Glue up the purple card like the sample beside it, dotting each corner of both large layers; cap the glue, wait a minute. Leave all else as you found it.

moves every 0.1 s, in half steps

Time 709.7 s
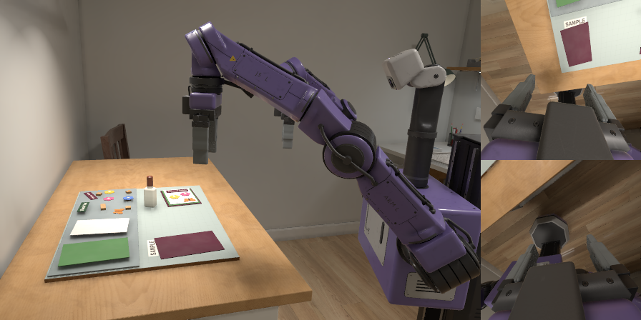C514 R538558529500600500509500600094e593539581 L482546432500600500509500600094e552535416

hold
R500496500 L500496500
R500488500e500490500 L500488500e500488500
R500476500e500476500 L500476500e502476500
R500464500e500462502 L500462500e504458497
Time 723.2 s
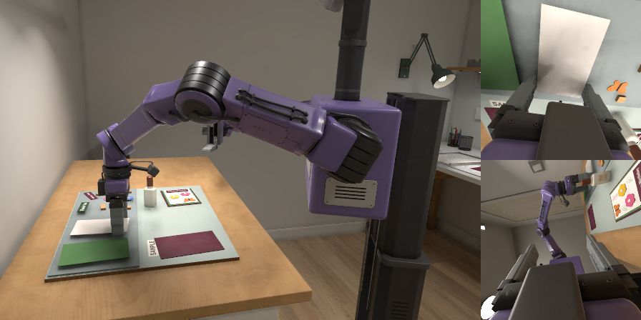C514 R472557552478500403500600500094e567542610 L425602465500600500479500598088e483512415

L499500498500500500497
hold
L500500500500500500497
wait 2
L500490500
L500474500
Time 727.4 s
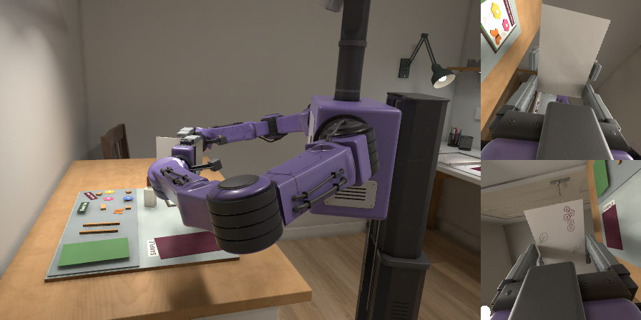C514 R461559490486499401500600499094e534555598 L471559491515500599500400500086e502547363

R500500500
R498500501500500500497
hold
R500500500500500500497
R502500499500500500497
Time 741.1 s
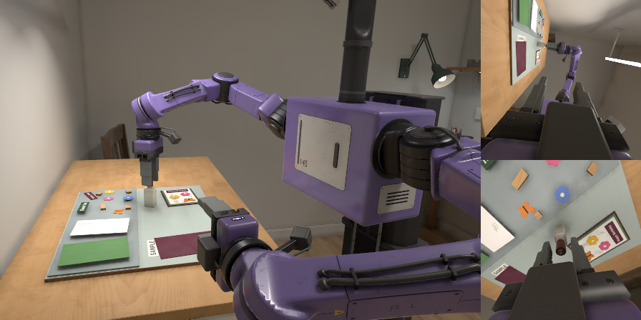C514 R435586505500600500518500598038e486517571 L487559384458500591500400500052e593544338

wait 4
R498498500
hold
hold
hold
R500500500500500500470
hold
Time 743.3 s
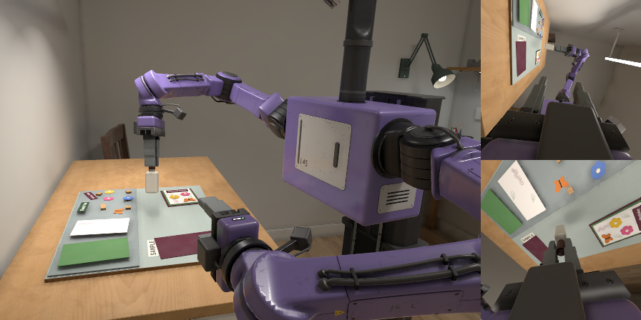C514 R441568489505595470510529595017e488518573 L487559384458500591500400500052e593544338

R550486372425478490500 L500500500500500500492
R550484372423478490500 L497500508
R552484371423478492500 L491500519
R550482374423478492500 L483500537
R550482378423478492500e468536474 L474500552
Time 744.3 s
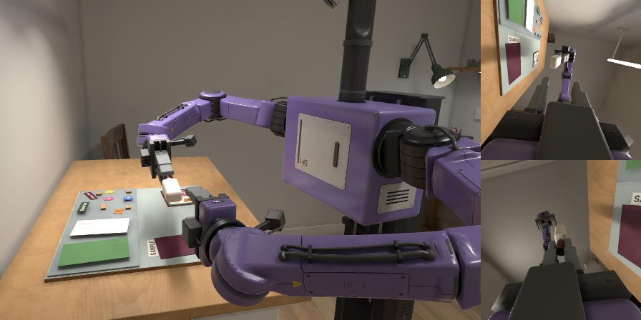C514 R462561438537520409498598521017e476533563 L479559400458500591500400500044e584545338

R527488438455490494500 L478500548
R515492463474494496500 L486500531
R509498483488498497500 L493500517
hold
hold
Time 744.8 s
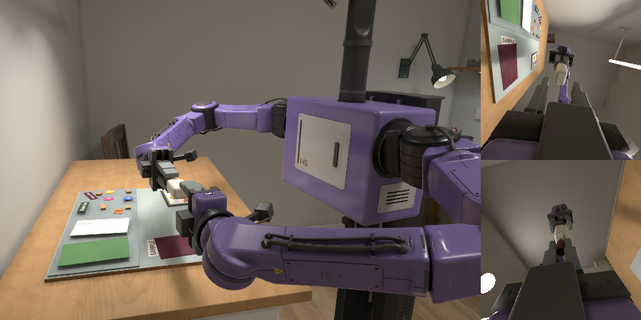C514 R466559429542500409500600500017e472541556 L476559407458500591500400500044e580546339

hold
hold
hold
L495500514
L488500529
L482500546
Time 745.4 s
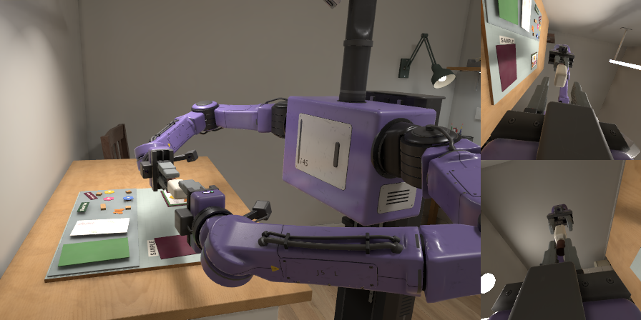C514 R466559429542500409500600501017e472541556 L475559410458500591500400500044e579546339

L476500552
L478500548e468512507
L483498537
hold
L497498508
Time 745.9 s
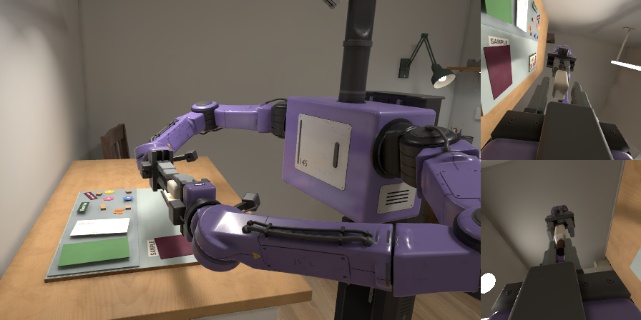C514 R466559429542500409500600500017e472541556 L471559418458500591500400500044e573548340

L500500502
hold
L500500500500500500460
L500500500500500500460
L500500500500500500467
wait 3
R497500508
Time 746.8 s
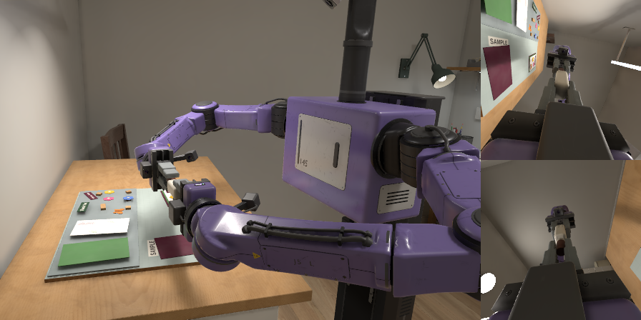C514 R466559429542500409500600500017e472541556 L471559418458500591500400500023e573548340

R493500517
R488500525
R484500531
R481500538
R477500542
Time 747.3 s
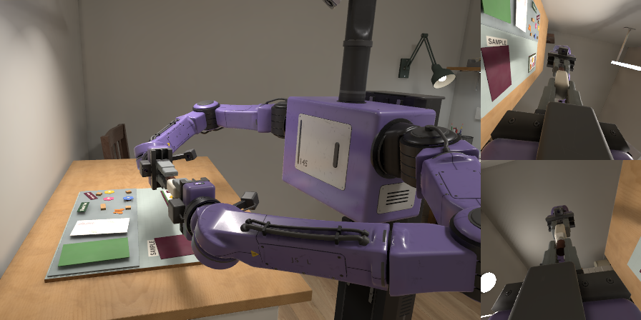C514 R464559433541500409500600500017e473541559 L471559419458500591500400500023e573548340

R483498537
R483500537
R481500540
R483500539
R488498527
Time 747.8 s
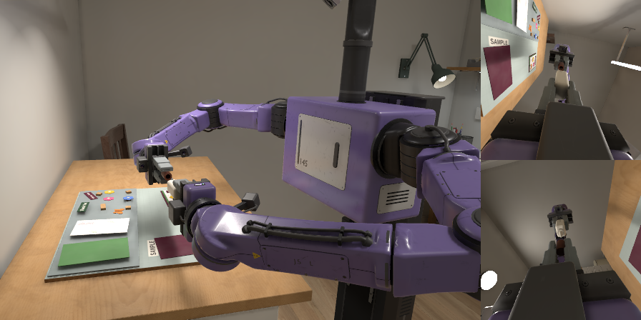C514 R460559442541500409500600500017e476540564 L471559418458500591500400500023e573548340

hold
hold
R500500500
hold
R500502502
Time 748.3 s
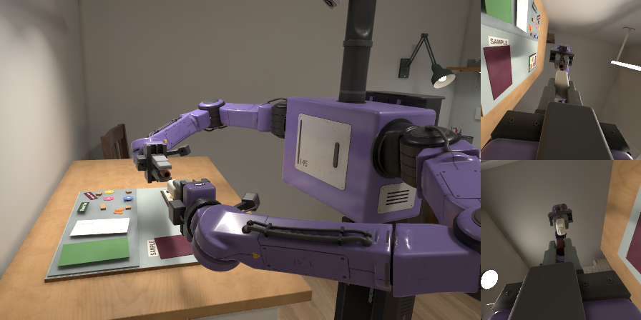C514 R459559443542500409500600500017e477540565 L471559418458500591500400500023e573548340

R498506504508500503500
R497514510519500509500
R493524519535500517500
R490534529550500524500 L502500498498500500500
R485540535559500529500 L506502496492500501500
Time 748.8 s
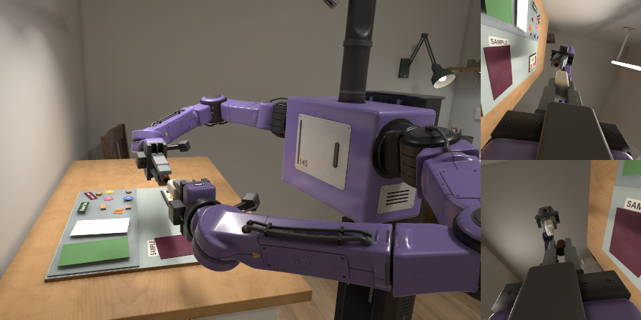C514 R458563447541523412491597521017e478536566 L471559418458500591500400500023e573548340

R483544539565500529500 L509504489482498499500
R481546542565500529500e502456496 L519510482464494499500
R481544544567500531500e499456490 L528512474448490500500
R482544546567500531500 L535516465436488501500
R482540546567500531500 L537516461430488500500
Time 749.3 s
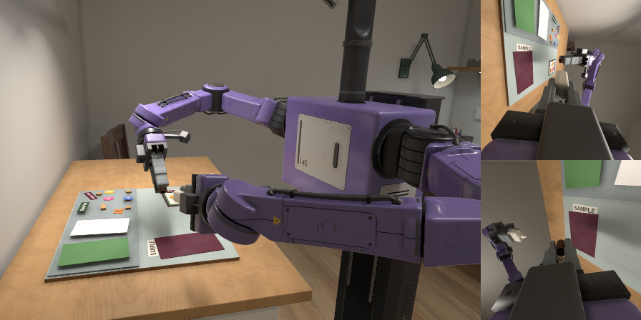C514 R454573456531568434471573562017e478526565 L476562413453528584499405531023e579539338

R480540548567500531500 L537516457428488500500
R478538548567500531500 L535514457428488498500
R478538550567500531500 L536514455428488500500
R478536550565500529500e488446447 L536514455428488500500e533462505
R480540550565500529500e487450441 L538512453428488500500e526470504
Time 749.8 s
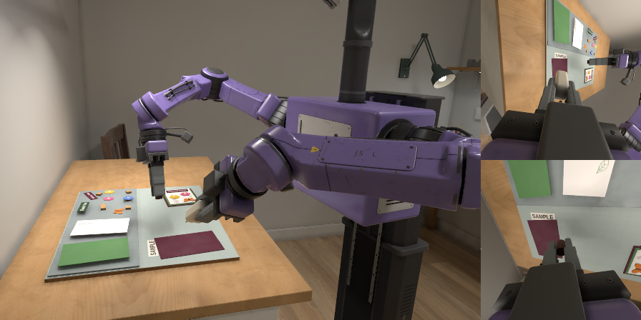C514 R450581466512596474460529587017e477514557 L484565404447565554494433574023e589527339

R480548546560500527500e485458437 L536512451428486500500e518474505
R485570535546500522500e481478443 L536508451428486498500e510472505
R490588523529500514500e478504456 L534508453432488499500
R497588510 L527504462444490499500
R498570504 L520502472460492499500
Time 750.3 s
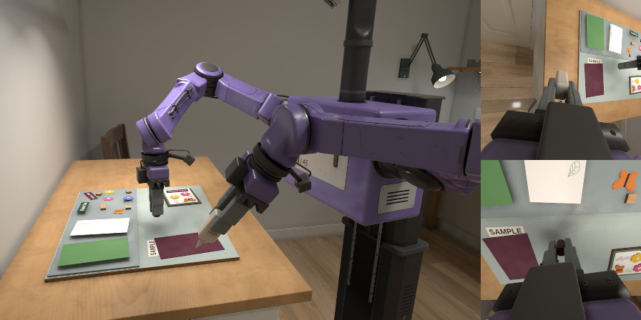C514 R447597472500600500458500591017e473511546 L491567395444582514487475596023e592521340

R500548500 L511502485478496500500
R502532500 L507500493490498499500
R502518500
hold
hold
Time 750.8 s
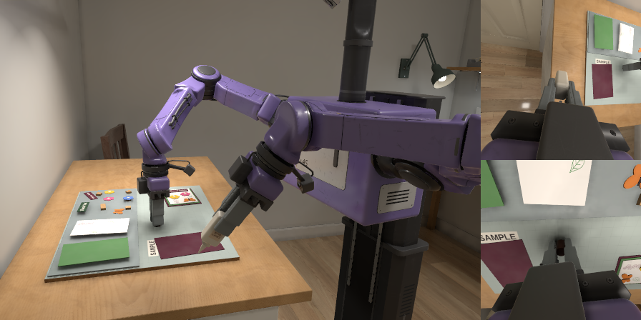C514 R447602472500600500458500591017e471513545 L492567393444583507485481597023e591520340

hold
L500500500
R500500500500500500519
hold
R500500500
hold
R502496500
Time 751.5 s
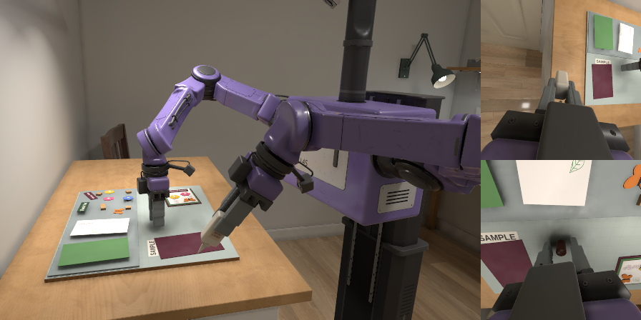C514 R447602472500600500458500591036e471513545 L492567393444583507485481597023e591520340

R500482500
R500462500
R496428504e517476517
R489402513500502500500e524470526 L498500502
R469400537500508500500e527476540 L491502509
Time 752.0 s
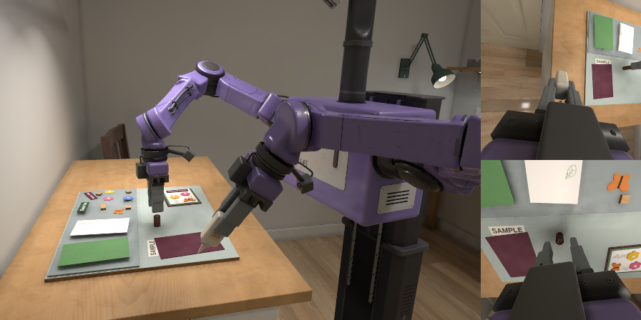C514 R446590473500600500459500591036e474510547 L492567393444583507485481597023e591520340

R447416562500514500540e528488548 L477506518
R425444586500520500540e524502552 L453512536
R414462599500522500540e522512550 L430520552
R410474604502524500519e517516543 L413524565
R414478597502522500500e513516533 L405526572
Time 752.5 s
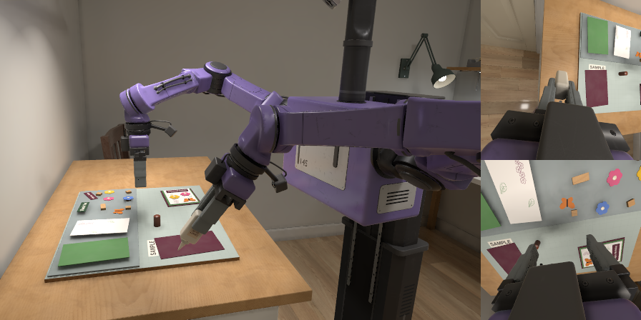C514 R430579491500600499473501596093e479509558 L480570402445583507485482597023e576514343

R432482580502518500500 L404526574
R452486556502512500500 L404526574
R474494530500508500500 L404526574
L403526572e391504565
R496500502 L405524572e399514566
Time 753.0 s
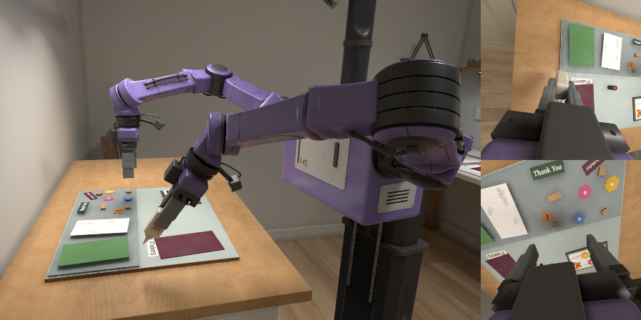C514 R422577501500600499480501598093e480511561 L460576418445583507485482597023e550509355

L411524567
L430518554
L451512538
L474504520
R502498500
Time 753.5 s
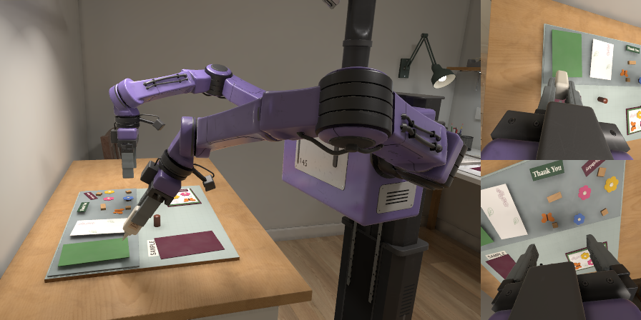C514 R422577501500600500480500598093e480511561 L447579427444583507485481597023e536512366

hold
L500500498
hold
L500502500
L498516498
L496530498
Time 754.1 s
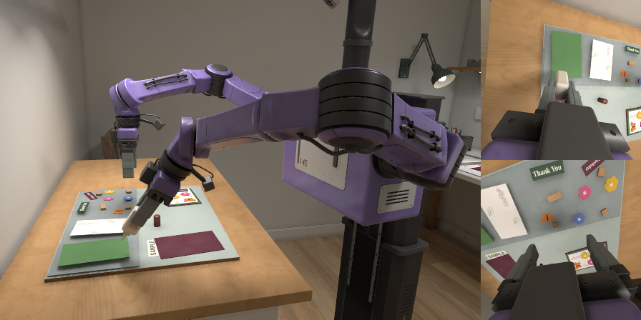C514 R422577501500600500480500598093e480511561 L447580427444583507485481597023e536512366

L496542498e490524499
L496540498
L500530500
hold
hold
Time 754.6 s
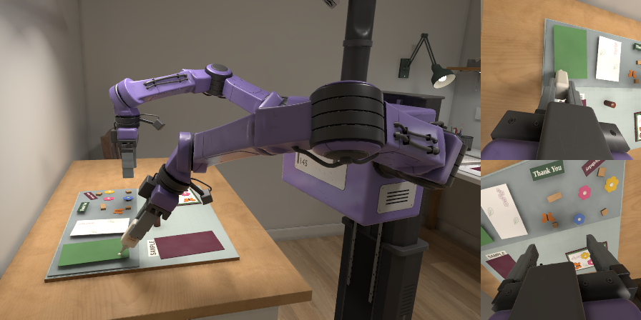C514 R422577501500600500480500598093e480511561 L446587427444583507485481597023e534516366

L500498500
L498488498
L490478495
L469476488
L442484479
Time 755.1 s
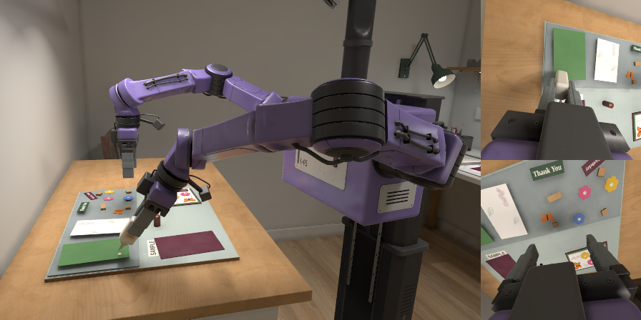C514 R422577501500600500480500598093e480511561 L446585426444583507485481597023e534515367

L415492471e472530522
L401498466e466540529
L401500466e465544533
L413504469e467540535
L440512479
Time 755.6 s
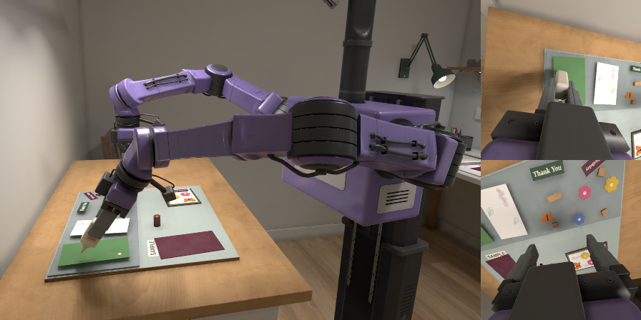C514 R422577501500600500480500598093e480511561 L426584420445583507485481597023e527522373

L467522487
L488520495
hold
hold
L500498500
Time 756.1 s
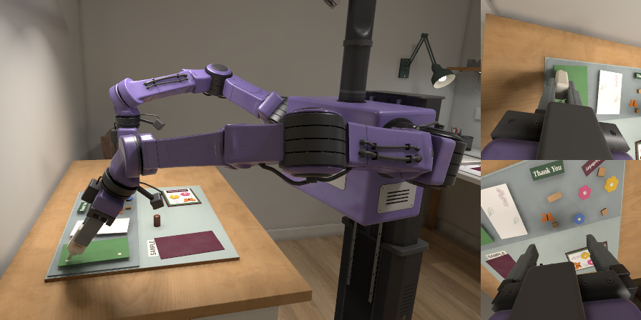C514 R422577501500600500480500598093e480511561 L422587418444583507485481597023e525525375

L500488502
L497480508
L490478529
L482484554
L476494572e471508559
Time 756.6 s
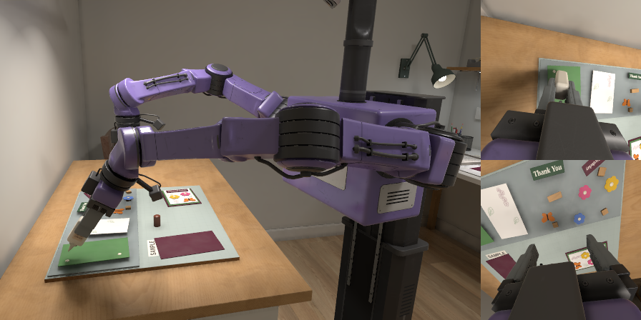C514 R422576501500600500480500598093e480511561 L420584423444583507485481597023e524524378

L474502574
L480514556
L488520531
L497520510
hold
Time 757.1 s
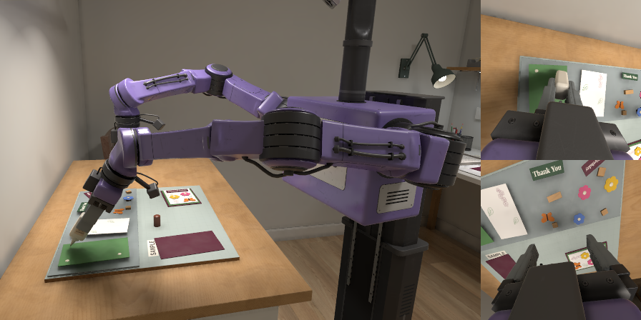C514 R422577501500600500480500598093e480511561 L417587432444583507485481597023e519527388

hold
L502498500
L504488500
L510478501
L533476509
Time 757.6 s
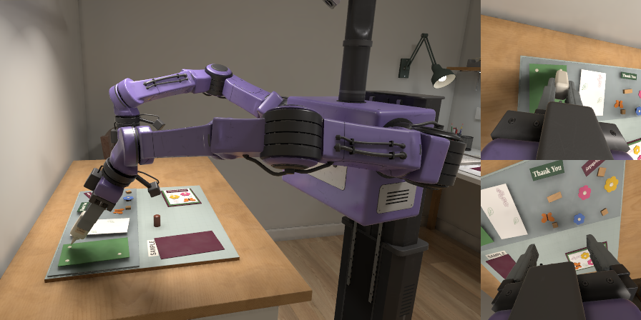C514 R422577501500600500480500598093e480511561 L417586432444583507485481597023e520526387

L558484521e520466468
L585492531e527458460
L599498534e529456462
L599500534e528454470
L591506531e524462476
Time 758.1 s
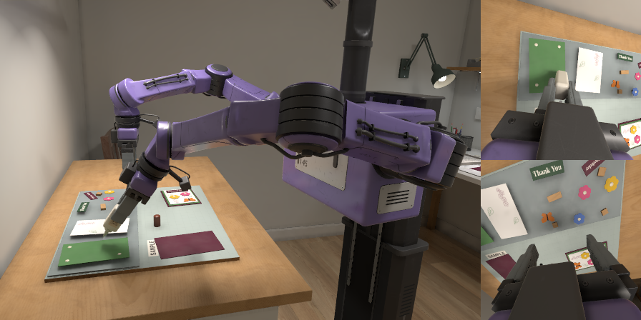C514 R422577501500600500480500598093e480511561 L435584439444582507485481597023e525517380

L564516521
L537524511
L514522505
hold
hold
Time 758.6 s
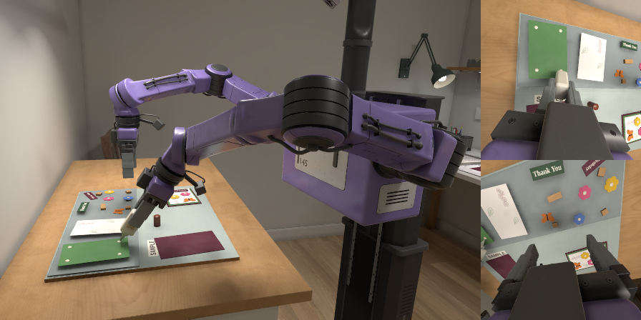C514 R422577501500600500480500598093e480511561 L442587441444583507485481597023e526515379

hold
hold
L500486498
L502474498
L512456495498502494500
